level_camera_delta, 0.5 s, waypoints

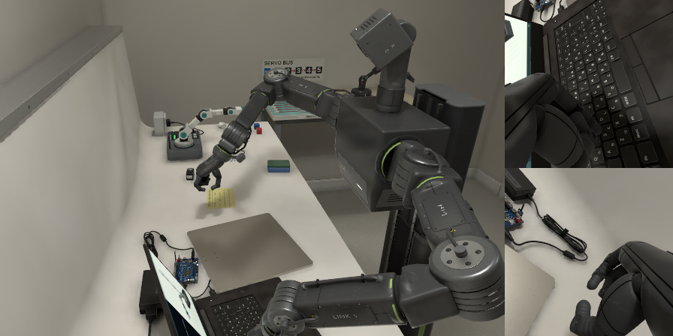R -137 634 1134, 0 100 -1, -94 0 -34, 7, tips 15 25 91, 15 54 92, 6 36 62, -8 34 55, -18 33 50. L 45 726 577, 17 97 -19, 67 -26 -70, 0, tips 18 -37 68, 15 -41 105, 5 -36 62, -8 -34 55, -18 -32 50. Base. Camera 1525, 0 44 90, 100 -1 0

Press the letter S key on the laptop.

R500500500500500500501t500500500i500500500m500500500r500500500l500500500 L501522499t501499500i500501500m500500500r500500500l500500500 B500500500
